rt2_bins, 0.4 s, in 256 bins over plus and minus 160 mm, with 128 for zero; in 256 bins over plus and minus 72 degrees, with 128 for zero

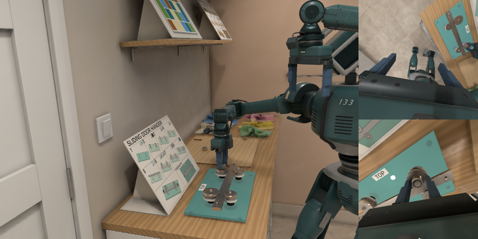R 431 -262 78, 0 1 -100, -86 -52 -1, 38. L 389 148 434, 0 0 -100, 0 -100 0, 110. Base. Camera 1065 803 570, -38 -90 -23, -92 40 -5

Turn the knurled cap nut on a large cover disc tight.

0 128 128 128 127 127 213 167 128 128 128 128 128 128 0 128 128 128
